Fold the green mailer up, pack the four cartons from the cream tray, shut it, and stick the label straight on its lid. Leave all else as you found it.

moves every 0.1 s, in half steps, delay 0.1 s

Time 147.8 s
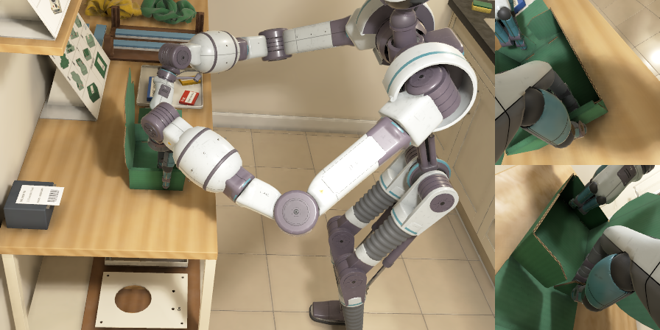C538 R452800673466594497498496400000t517550652i525565655m509556579e552762771 L470803613502596471510470405000t522452652i527429651m509440583e561770550

L500532498492500497500
Rt506534484i506467483 L500536498490500496500
L500540498491500494500m500502498
L500542498491500494500
L502544498492500497500
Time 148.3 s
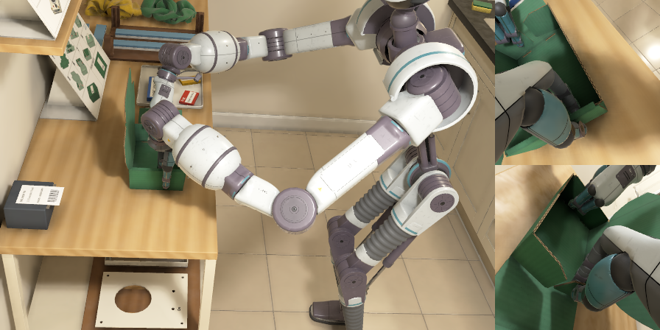C538 R452800673466594497498497400000t517550652i526565655m509556579e552762771 L470804613503594466510465407000t522453652i527430651m509442581e559769552

Li501518493m500502498
hold
hold
L501540496492500497500
hold
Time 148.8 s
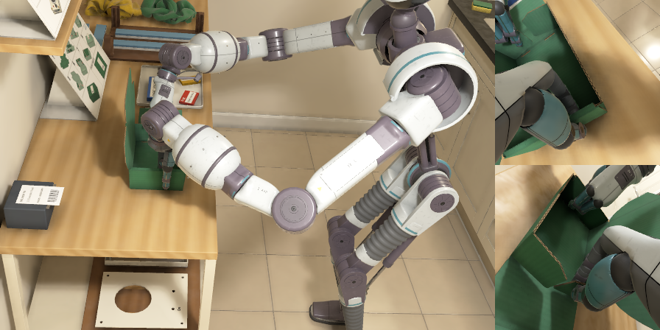C538 R452800673466594497498496400000t517550652i526565655m509556579e552762771 L470804614503594465510465407000t521454652i525431650m509443580e559770552

hold
L501540496488500498500
L501540496482500497500
L500542498478500496500
L500542498476500496500
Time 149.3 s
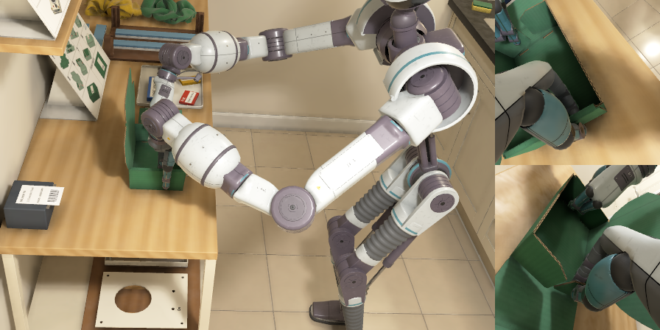C538 R452800673466594497498497400000t517550652i526565655m509556579e552762771 L470804614503592462510462408000t521455652i525430650m509444579e558769553

L500542498474500496500
L500544500474500496500
hold
hold
Lt504467487i503516495m500500499
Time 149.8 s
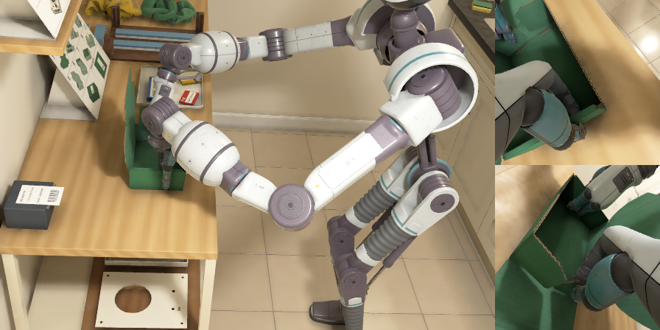C538 R452800672466594497498497400000t517550652i526566655m509556579e552762771 L470805613503591459510459409000t522454652i525429650m509444579e557768553

Lt503472490i502511497
Lt503475492i501508499
L500542500t502477493i500506500
L500542500479500495500t502479494i500505500
Lt501480494i500504500
Lt501481495i500504500
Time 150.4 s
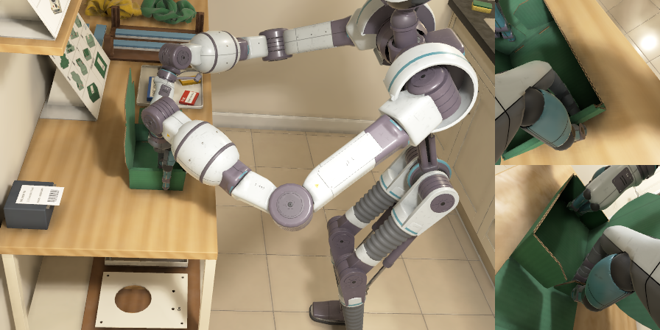C538 R452800673466594497498497400000t517550652i526566655m509556579e552762771 L470805613504590457509457410000t522455652i525427651m509444578e556768554

Li500503500
Lt501481495
Lt502481495i500503500
Li500503500
L502524502490498498500t502476493i501508499
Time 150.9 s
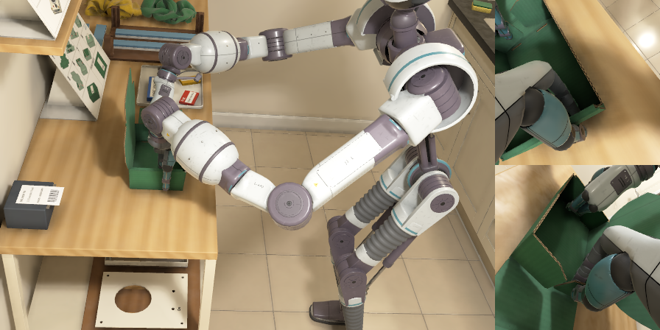C538 R452800673466594497498497400000t518550652i526565655m509556579e552762771 L470806613504589455509455411002t521457653i524426651m509444578e556768554

L504508503498498498500t502474492i501510498
L506496503508498499500t503474491i502511497
L504490501516498501500t503478493i502510497
L500484498524498502500t502483494i501508498
L501482496530500503500t501484495i500504499
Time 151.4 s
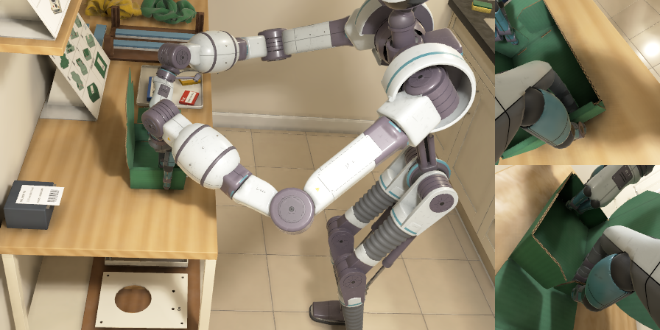C538 R451800673466594497498496400000t518550652i526565655m509556579e552762772 L471804614504594466511466407000t522453653i525427651m509442579e560771551

L501482496536498504500t500486496i499498501
Rt507534484 L501486496538498504500t499488496i499492502m500502499
L499490496532498505500t499488496i499491502
Lt499486497i499492502m500503500
L500500500508498501500t499486497m500503501
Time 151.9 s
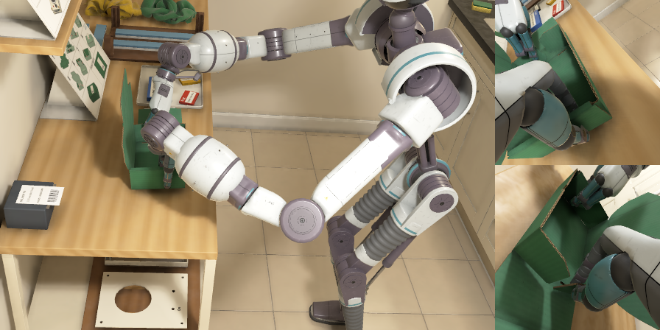C538 R451800672466594497499496400000t517550652i526565655m509556579e552762771 L470800614501600491511491401012t523464655i524421653m508441580e566774548

Lm500504502
Lt498485496m500503503
Lt498486496i499499500m500503503
Lt499487497i500498500m500502504
L500504500t499483496i500502500m500502505
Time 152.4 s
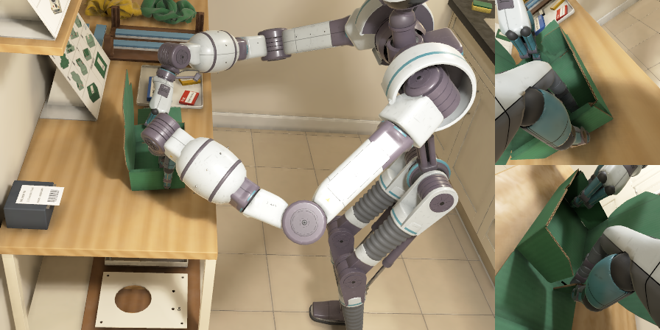C538 R451800672466594497499497400000t517550652i526565655m509556579e552762771 L471800614501600492511492401014t521465655i523417654m508444582e566775548

L500504498t501472492i502514497m500502504
Lt503461486i504526492m500501501
L501504496t505454481i505529489m500501498
Lt505453479i503518492m500500498
Rt508534484i505469484 L499502496i501507497m500501498
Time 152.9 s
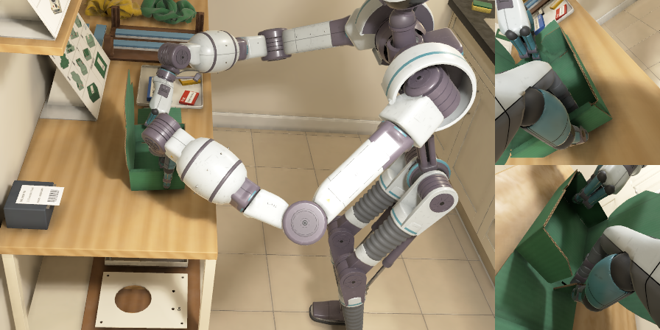C538 R451800672466594497499496400000t517550652i526565655m509556579e552762771 L471801613500600490511490401000t520460655i526437649m508442584e566774547

L499500496t505458482i501505498m500501498
Lm500502499
Lm500502499
Lt506458482
Lt506458481
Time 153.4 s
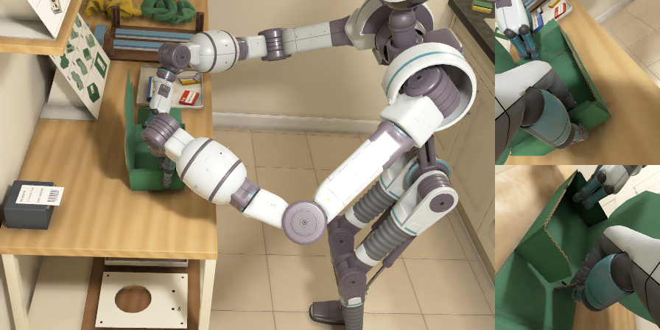C538 R451800672466594497499497400000t517550652i526565655m509556579e552762771 L471801613501599490511490401001t520458654i526435649m508438584e566774547

Lt506459482
Lm500502500
hold
L500504500t503478493i501504499m500501500
L500508500t500501500i500501500m500500501
L498510500i500499500
L498512500m500501500
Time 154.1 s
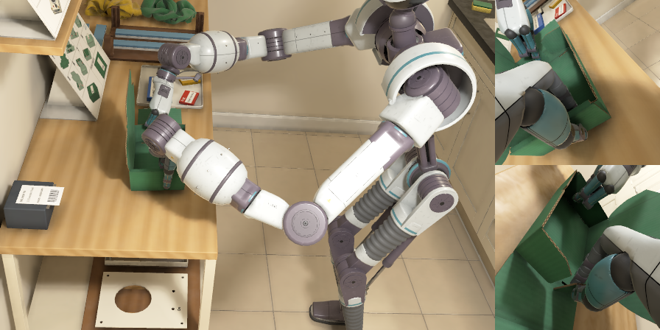C538 R452800672466594497499497400000t517550652i526565655m509556579e552762771 L471802613500600491511491401005t520461655i526434650m508438585e567775547

Rt509534484 Lt500499500i500499500
Lt501499499i500498500m500501500
L504494499504500501500t501503499i499494501m500501501
L509486495510498502500t502508498i497482503m500505505
L509480491518496501500t502509498i496478504m500503503
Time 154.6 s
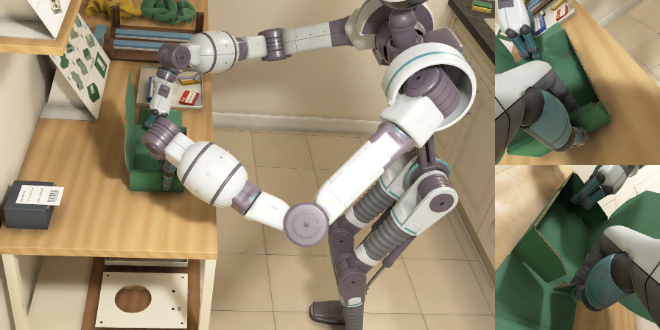C538 R451800672466594497499496400000t517550652i526565655m509556579e552762771 L471801613500600495512495401013t521465654i525424652m508440586e568776546

L507480485526498502500t501505499i496479503m500504505
L505486485532500503500t500501500i497484501m500502502
L502494488536500506500t500498501
L499506494534500503500i499496500m500501501
L492514499530500503500i499501500
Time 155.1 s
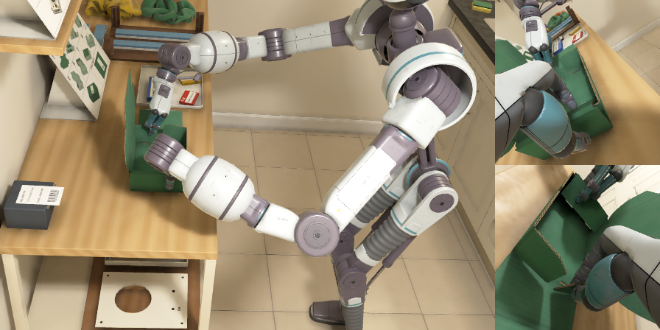C538 R452800672466594497499496400000t517550652i526565655m509556579e552762771 L472798611497598521513522403027t522469653i521400654m508444591e576781544

L491516503520500503500i500503501m500502502
L496514501510500502500i500505501m500501502
L498512500i500507500
Li500507500m500500504
Li500507499
